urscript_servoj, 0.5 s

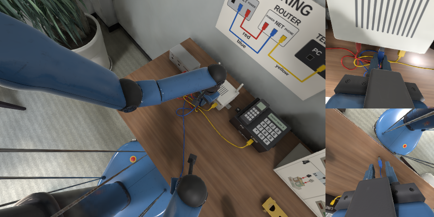R joints -25 -30 123 0 -93 156, 236 -143 70, 0 0 -100, -76 65 0, 33. L joints -16 21 65 0 -86 17, 543 82 41, 1 0 -100, 1 -100 0, 14. Torso joints 761. Base. Camera 199 -70 754, 22 30 -93, 81 -59 0
servoj([-0.4351, -0.5181, 2.1479, -0.0005, -1.6293, 2.7174]) # right
rq_move(166) # right
servoj([-0.2824, 0.3693, 1.1427, -0.0017, -1.5038, 0.2938]) # left
rq_move(217) # left
set_torso([0.761])
set_base([0.000, 0.000, 0.0000])

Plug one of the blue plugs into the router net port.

servoj([-0.4351, -0.5184, 2.1481, -0.0004, -1.6291, 2.7164]) # right
servoj([-0.2723, 0.3909, 1.1128, -0.0016, -1.4956, 0.2835]) # left
rq_move(255) # left
set_base([0.000, 0.000, -0.0001])
